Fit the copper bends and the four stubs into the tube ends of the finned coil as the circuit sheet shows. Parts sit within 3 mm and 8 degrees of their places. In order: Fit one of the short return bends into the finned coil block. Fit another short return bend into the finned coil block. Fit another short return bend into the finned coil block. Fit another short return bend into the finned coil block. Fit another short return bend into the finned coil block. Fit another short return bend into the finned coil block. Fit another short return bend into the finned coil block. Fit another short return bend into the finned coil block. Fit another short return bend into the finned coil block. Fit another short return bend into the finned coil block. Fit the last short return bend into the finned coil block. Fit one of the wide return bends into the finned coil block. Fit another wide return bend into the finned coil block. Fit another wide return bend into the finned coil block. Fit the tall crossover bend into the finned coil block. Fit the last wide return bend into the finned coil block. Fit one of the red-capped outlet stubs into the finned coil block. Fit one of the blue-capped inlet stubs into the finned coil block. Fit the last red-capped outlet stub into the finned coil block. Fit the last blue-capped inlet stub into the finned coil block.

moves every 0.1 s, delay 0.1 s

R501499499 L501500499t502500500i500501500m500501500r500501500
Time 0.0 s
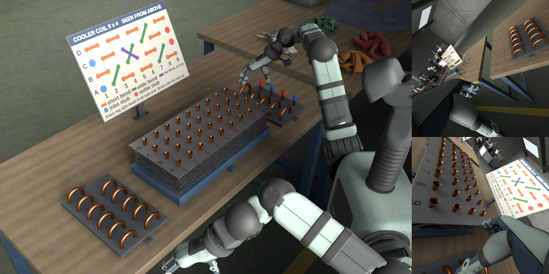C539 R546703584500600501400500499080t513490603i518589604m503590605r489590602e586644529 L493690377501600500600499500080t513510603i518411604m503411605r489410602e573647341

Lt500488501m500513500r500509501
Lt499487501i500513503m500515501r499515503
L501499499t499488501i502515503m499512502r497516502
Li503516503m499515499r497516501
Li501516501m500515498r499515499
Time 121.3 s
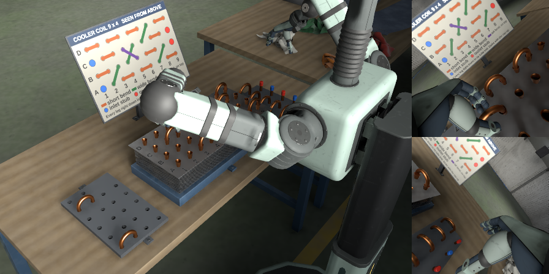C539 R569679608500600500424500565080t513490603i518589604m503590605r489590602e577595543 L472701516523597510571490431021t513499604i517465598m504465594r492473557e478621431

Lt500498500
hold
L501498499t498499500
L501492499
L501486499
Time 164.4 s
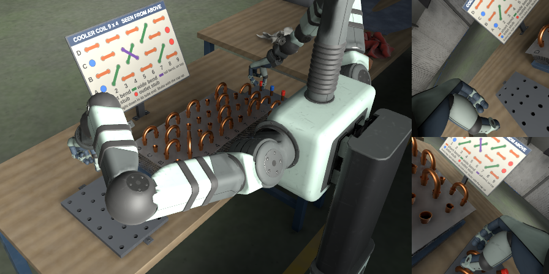C539 R547709591489598483419501558018t513504605i517534597m504535594r492528556e600604554 L425680450501600499574499433018t513496604i516465598m504465594r492473557e469631373

R519534525501508499500
R512530514501505499500
R506522506
R501510501
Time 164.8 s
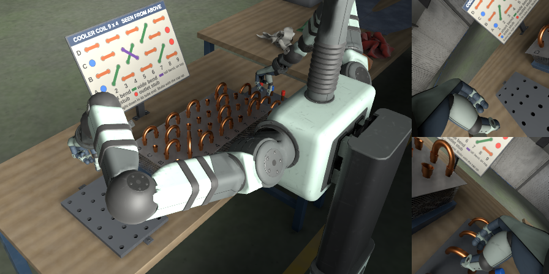C539 R554722600488598485425501566018t513504605i517534597m504535594r492528556e601615561 L426680451501600499574499433018t513496604i516465598m504465594r492473557e469631373

hold
R500499498
hold
hold
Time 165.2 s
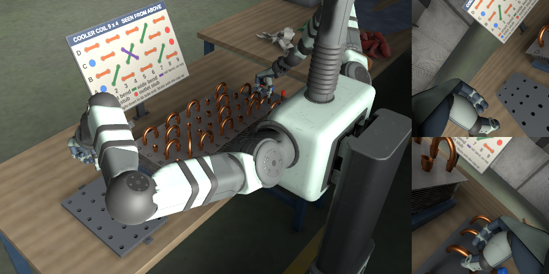C539 R554724600488598485425501566018t513504605i517534597m504535594r492528556e601618563 L426680450501600499574499433018t513496604i516465598m504465594r492473557e469631373

hold
hold
R500499499
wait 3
R502503500
R503506501500500501500
R502509500
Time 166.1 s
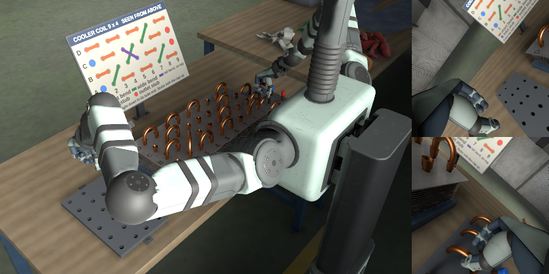C539 R554724600488598485425501566018t513504605i517534597m504535594r492528556e601618563 L425680450501600499574499433018t513496604i516465598m504465594r492473557e469631373

R502510499
R503509498
R503506498
hold
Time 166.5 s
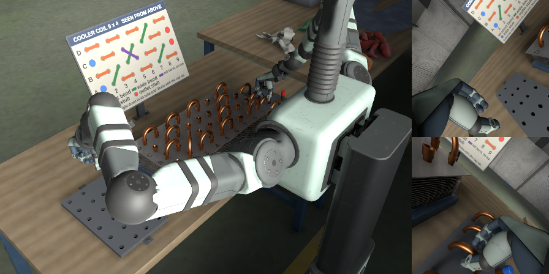C539 R554728600488598485425501566018t513504605i517534597m504535594r492528556e601622564 L426680450501600499574499433018t513496604i516465598m504465594r492473557e469631373

hold
hold
Rt499512500
hold
Rt499511500
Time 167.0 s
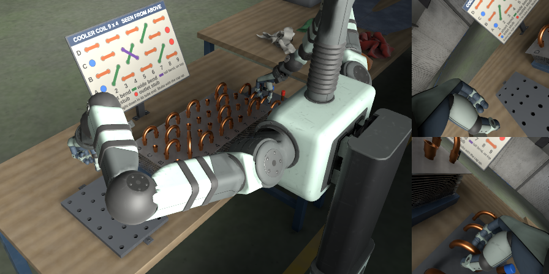C539 R555729600488598485425500566016t513506605i517534597m504535594r492528556e601622564 L426680450501600499574499433018t513496604i516465598m504465594r492473557e469631373

Rt501509500
Rt500508500
Ri500500499
Rm500499500
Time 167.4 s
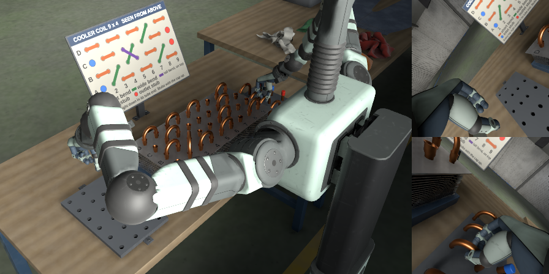C539 R555729600488598485425500566007t512515605i517535598m504535594r492528556e601622564 L426680450501600499574499433018t513496604i516465598m504465594r492473557e469631373

Rt500506500m500498499
Ri500497498m500497498
Rm500496498
hold
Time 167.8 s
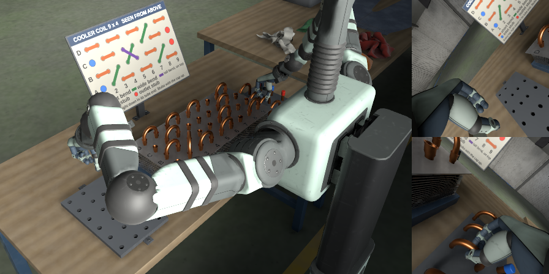C539 R555729600488598485425501566007t512516606i516536597m504536595r492528556e601622564 L426680450501600499574499433018t513496604i516465598m504465594r492473557e469631373

hold
R501495499
R501488499
R500478498
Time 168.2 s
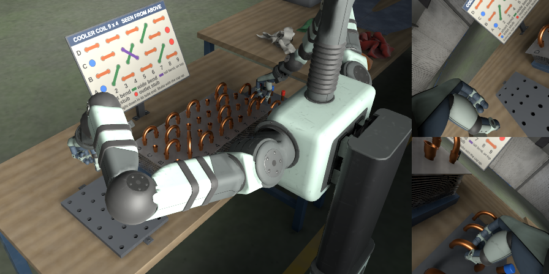C539 R555728600488598485425501566007t512515606i516535597m504535595r492528556e601622564 L426680450501600499574499433018t513496604i516465598m504465594r492473557e469631373

R499470497500499500500
R497459495501496500500
R493452492500494500500e504468480
R489450487500492500500
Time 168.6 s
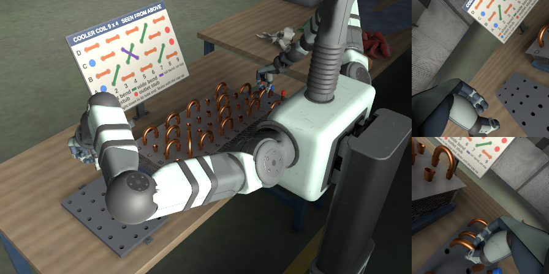C539 R554716599488598485423500564006t512515606i516535597m504535595r492528556e602612559 L426680450501600499574499433018t513496604i516465598m504465594r492473557e469631373

R486452482500491500500
R482455478500490501500
R478459474500490501500
R474464470500490500500
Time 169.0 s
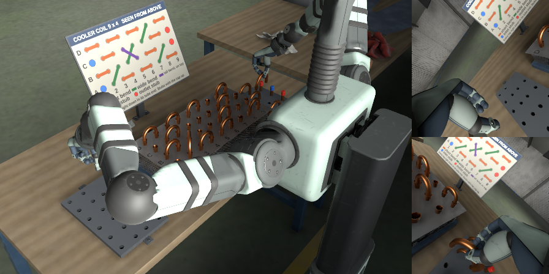C539 R548696592490598484416500554006t512515606i516535597m504535595r492528556e603598549 L426680450501600499574499433018t513496604i516465598m504465594r492473557e469631374

R472469467500489500500
R470474464499488501500
R469478462499488501500
R468483461500489500500
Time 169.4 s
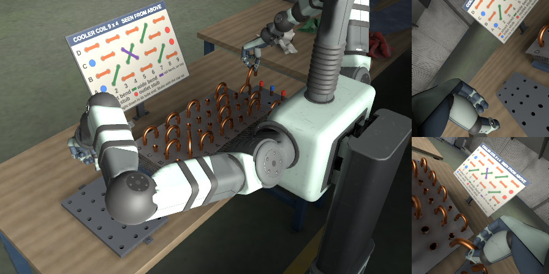C539 R536683579492598483408499540006t512515606i516535597m504535595r492528556e599590539 L425680450501600499574499433018t513496604i516465598m504465594r492473557e469631374

R467487461500489500500
R467492460500488501500
R467495460500488501500
R467499460500489501500
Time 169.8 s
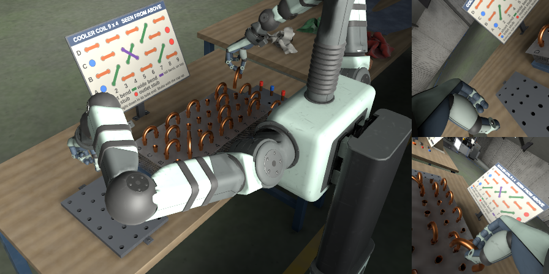C539 R522677562495598482403499523006t512515606i516535597m504535595r492528556e592586533 L425680450501600499574499433018t513496604i516465598m504465594r492473557e469631374

R466502460500490501500
R466505460500490500500
R467508460500490500500
R468512461500491501500
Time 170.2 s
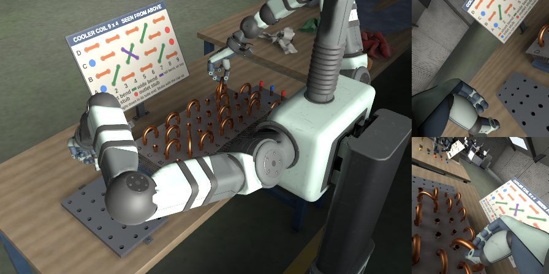C539 R507678544498598481400499508006t512515606i516535597m504535595r492528556e581586529 L425680450501600499574499433018t513496604i516465598m504465594r492473557e469631374

R470516463500492501500
R475519468500494501500
R481519476500496501500
R490518486
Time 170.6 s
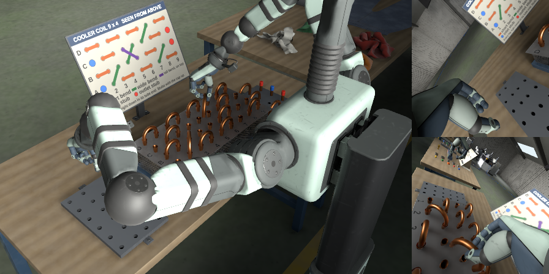C539 R494685528500598481400499496006t512515606i516535596m504535595r492528556e568589526 L425680450501600499574499433018t513496604i516465598m504465594r492473557e469631373

R497515495
R501508500
R502502501
hold
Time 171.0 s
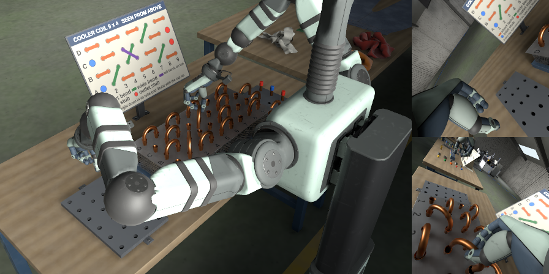C539 R491692524500598481400498494006t512515606i516534596m504535595r492528556e562593527 L425680450501600499574499433018t513496604i516465598m504465594r492473557e469631374

hold
hold
hold
hold
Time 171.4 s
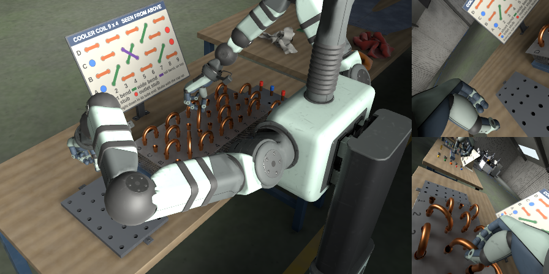C539 R491692524499598481400498494006t512515606i516534596m504535595r492528556e562593527 L425680450501600499574499433018t513496604i516465598m504465594r492473557e469631373

R503499501
hold
hold
hold
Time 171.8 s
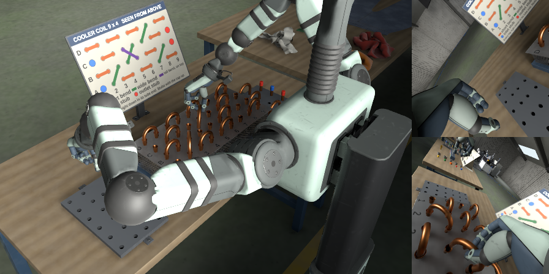C539 R491692525499598481400498494006t512515606i516534596m504535595r492528556e562593527 L425680450501600499574499433018t513496604i516465598m504465594r492473557e469631373

R501501499501497499500
R500503499501495497500
R500504499501495497500
R501503499501496497500
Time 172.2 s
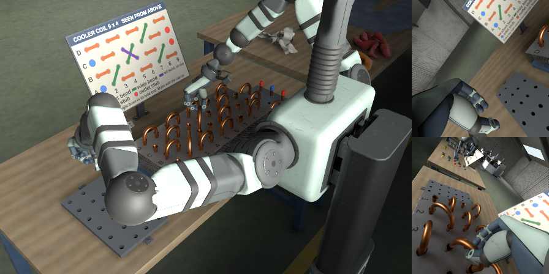C539 R491693524503598482401501490006t512515606i516535596m504535595r492528556e561593527 L425680450501600499574499433018t513496604i516465598m504465594r492473557e469631373

R501504500501497498500
R502505500
R502506500
R502507500
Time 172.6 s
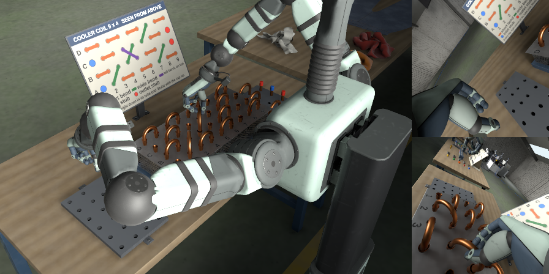C539 R491695524506598483401503487006t512515606i516534596m504535595r492528556e559595527 L425680450501600499574499433018t513496604i516465598m504465594r492473557e469631373

R501507500
R501506500
R500504500500500498500
R500501500500500497500
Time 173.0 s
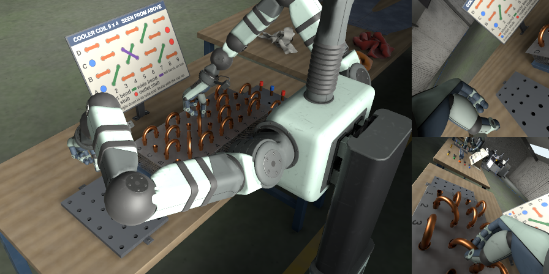C539 R491698524506598483401504486006t512515606i516534596m504535595r492528556e557596528 L425680450501600499574499433018t513496604i516465598m504465594r492473557e469631373

R500500500
R501500500501500499500
hold
R502499500
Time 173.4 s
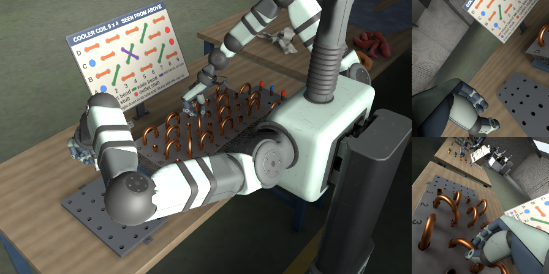C539 R491698524509598484401507486006t512515606i516534596m504534595r492528556e556597527 L425680450501600499574499433018t513496604i516465598m504465594r492473557e469631373

Rt500493500i500500501m500500499
Rt501487499m500501499
Rt503487499i500499500
Rt501488498i500500501
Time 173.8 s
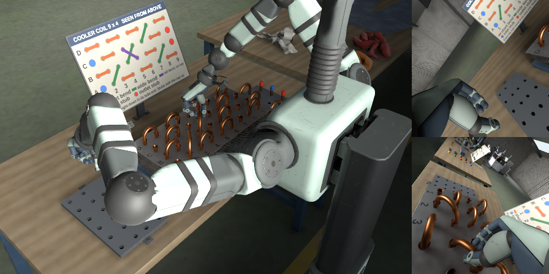C539 R491698524509598484401507486014t513507605i516534597m504535594r492528556e556597527 L425680450501600499574499433018t513496604i516465598m504465594r492473557e469631374

Rt499494499i500501500
Rt498500500i500501500m500499500
Rt499504500
Rt500503500
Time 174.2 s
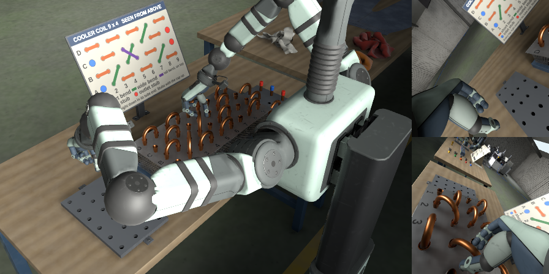C539 R491698524509598484401507486022t512501605i516535597m504535594r492528556e556597527 L425680450501600499574499433018t513496604i516465598m504465594r492473557e469631374

hold
hold
R502492500
R502484501
R506481504499501500500
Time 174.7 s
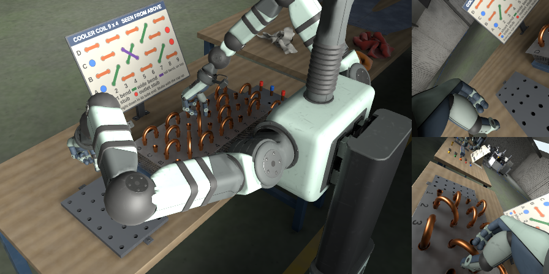C539 R491696524509598484401507487019t512503604i516535597m504535594r492528556e557596526 L425680450501600499574499433018t513496604i516465598m504465594r492473557e469631373

R512484509499502500500
R524489520500504500500
R534494529500507501500
R540498535500510501500
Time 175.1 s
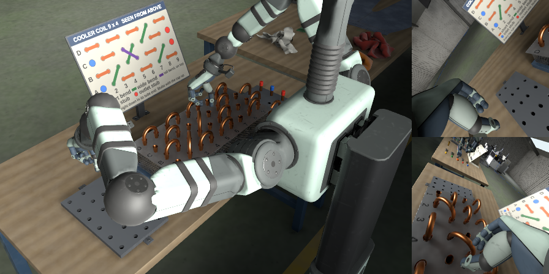C539 R497690530508598483401507491019t513503604i516535597m504535594r492528556e563592527 L425680450501600499574499433018t513496604i516465598m504465594r492473557e469631373

R542501537500511501500
R542504537500512501500
R542506536500513501500
R542508536500514501500
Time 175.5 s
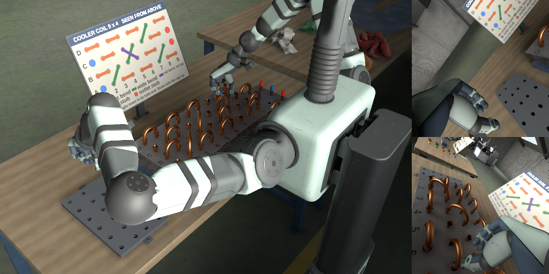C539 R514691546503598482400505508019t513503604i516535597m504535594r492528556e576589533 L425680450501600499574499433018t513496604i516465598m504465594r492473557e469631374

R542509536501515501500
R542511536500515501500
R541513536500515501500
R541515535500515501500
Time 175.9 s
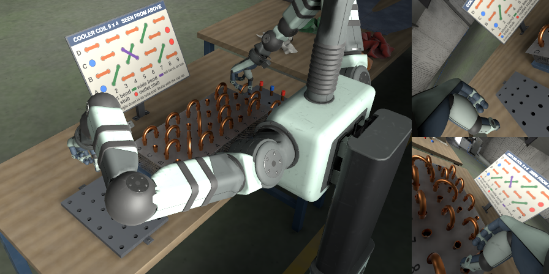C539 R531695562497598482405503530019t513503604i516535597m504535594r492528556e588591540 L425680450501600499574499433018t513496604i516465598m504465594r492473557e469632373

R540517535500515500500
R539520534500515500500
R538522533501514501500
R537526532501513501500
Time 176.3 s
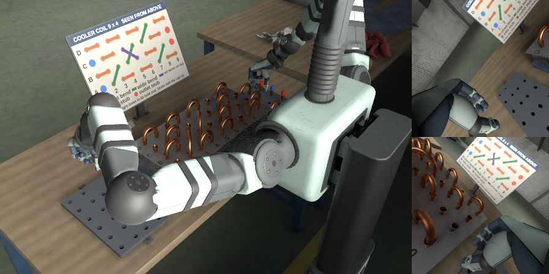C539 R547703577493598483413502550019t513503604i516535597m504535594r492528556e598596547 L425680450501600499574499433018t513496604i516465598m504465594r492473557e469631373

R536529530500512501500
R531532526500510501500
R525533521501508500500
R516528513501506500500
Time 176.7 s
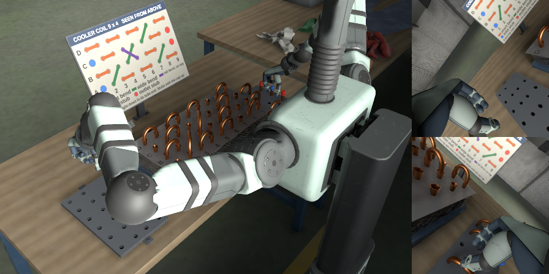C539 R561716590488598485422501563019t513503604i516535597m504535594r492528556e605607556 L426680450501600499574499433018t513496604i516465598m504465594r492473557e469631374

R507520505
R502510501
R501503499
hold
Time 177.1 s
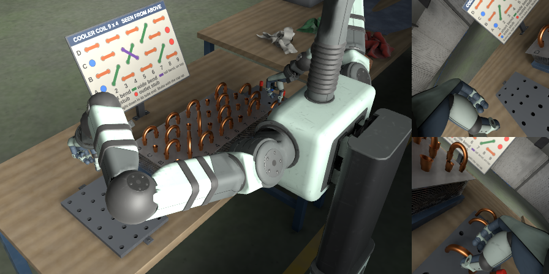C539 R564723593488598486425500566019t513503604i516535597m504535594r492528556e607615560 L426680451501600499574499433018t513496604i516465598m504465594r492473557e469631374

hold
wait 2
R499499499
hold
hold
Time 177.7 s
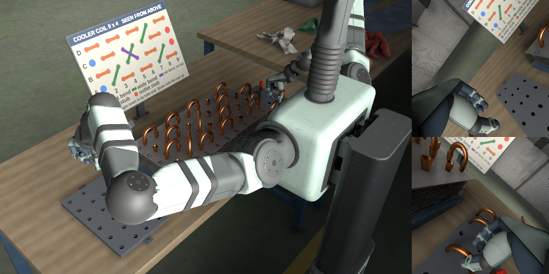C539 R564723592488598486425500566019t513503604i516535597m504535594r492528556e607615560 L426680450501600499574499433018t513496604i516465598m504465594r492473557e469631374

hold
R501503499
R502506499499500499500
R502509499
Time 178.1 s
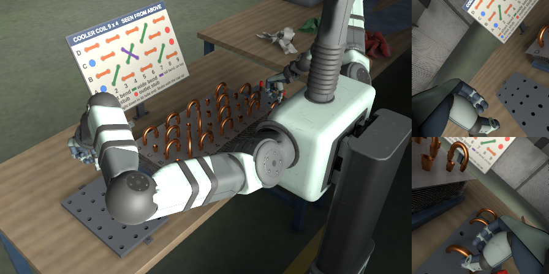C539 R563724592488598486425500566019t513503604i516535597m504535594r492528556e607615561 L426680450501600499574499433018t513496604i516465598m504465594r492473557e469631374

R502510499500500500500
R502509498
R503506498
hold
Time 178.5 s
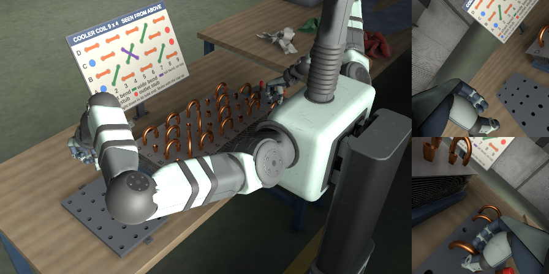C539 R564728592488598485425501566019t513503604i516535597m504535594r492528556e607618562 L425680450501600499574499433018t513496604i516465598m504465594r492473557e469631374

R501500499
hold
hold
Rt499513500
hold
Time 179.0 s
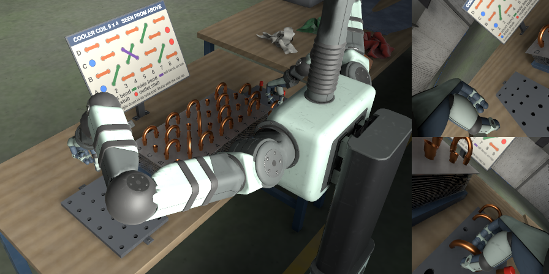C539 R564729592488598485425501566019t512503604i516535597m504535594r492528556e607619562 L425680450501600499574499433018t513496604i516465598m504465594r492473557e469631374

Rt500512500
Rt501509500
Rt501508500
Rt500507500
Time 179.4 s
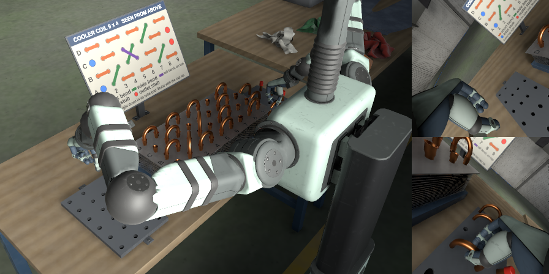C539 R564729592488598485425501566007t512515605i516535597m504535594r492528556e607619562 L426680450501600499574499433018t513496604i516465598m504465594r492473557e469631374

Rt500506500i500499500
Ri500498500m500498499
Rt500506500i500497499m500497498
Rt500507500m500496498
hold
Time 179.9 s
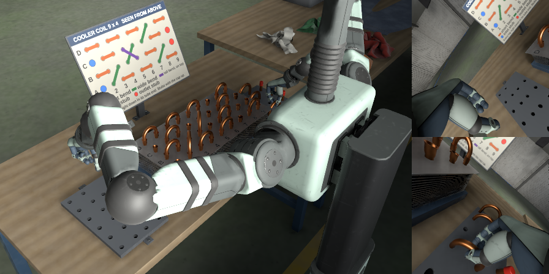C539 R564729592488598485425501566007t512516606i516535598m504535594r492528556e607619562 L426680450501600499574499433018t513496604i516465598m504465594r492473557e469631374

R501500499
R501499499
R501495499
R500489499
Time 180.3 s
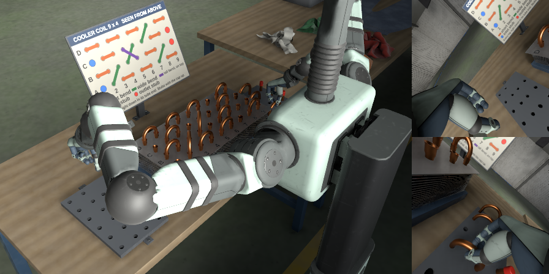C539 R564729592488598485425501566007t512515606i516535598m504535595r492528556e607619562 L426680450501600499574499433018t513496604i516465598m504465594r492473557e469631374

R500479499
R499470499500498500500
R496460497500495500500
R492452494500492500500
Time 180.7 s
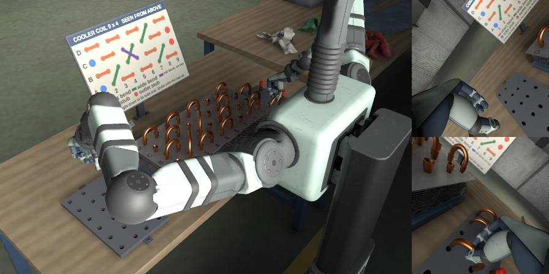C539 R564721592489598485424501565007t512515606i516535598m504535595r492528556e607612559 L426680451501600499574499433018t513496604i516465598m504465594r492473557e469631374

R486450491500490500500
R481453488500489501500
R475457484500488501500
R470461482500487500500
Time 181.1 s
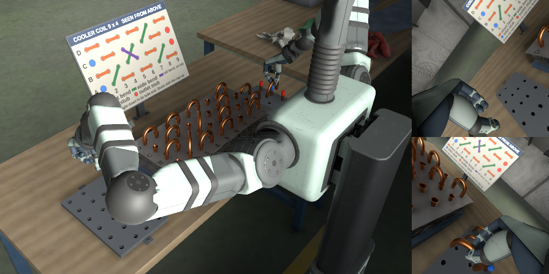C539 R558701588490598484416501554007t512515606i516535598m504535595r492528556e605598549 L426680450501600499574499433018t513496604i516465598m504465594r492473557e469631374

R465467479500486500500
R462472477500485500500
R459478475500485501500
R458483474500486501500
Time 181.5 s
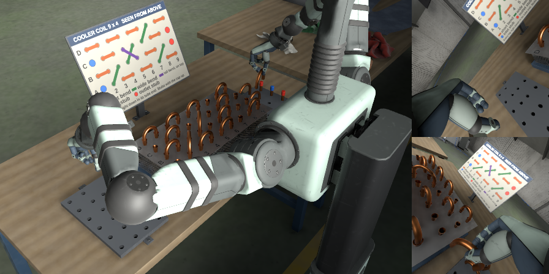C539 R544687579494598482407501536007t512515606i516535598m504535595r492528556e599591540 L425680450501600499574499433018t513496604i516465598m504465594r492473557e469631374

R457489473500486500500
R456493473500486500500
R455498473500487501500
R456502473500488501500
